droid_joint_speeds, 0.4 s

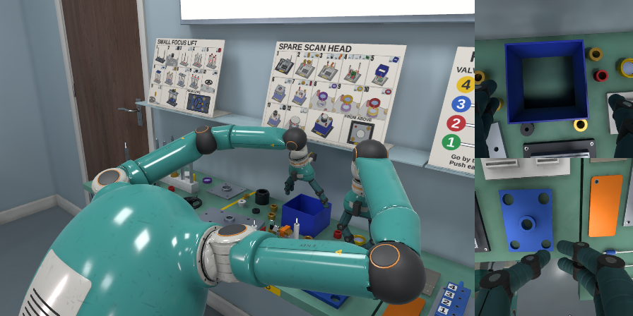R joints 121 119 -60 120 -62 106 -54, 367 -402 157, 1 0 -100, -1 -100 0, 7, tips 0 -13 146, 12 12 147, -12 12 147. L joints 143 21 -79 66 -93 88 -21, 583 -142 127, 37 -4 -93, -12 -99 -1, 126, tips 0 75 145, 12 -74 146, -12 -74 146. Torso joints 277. Base. Camera -391 -651 651, 72 60 -34, 64 -77 0

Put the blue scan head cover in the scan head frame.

[0.00, 0.00, 0.00, 0.00, 0.00, 0.00, 0.00, 0.94, 0.000, 0.000, 0.000, 0.000, 0.000, 0.000, 0.000, 0.000, 0.000, -0.01, -0.04, -0.06, -0.14, -0.09, -0.02, 0.13, 0.00, 0.000, 0.000, 0.000, 0.000, 0.000, 0.000, 0.000, 0.000, 0.000, 0.000, 0.000, 0.000, 0.000]
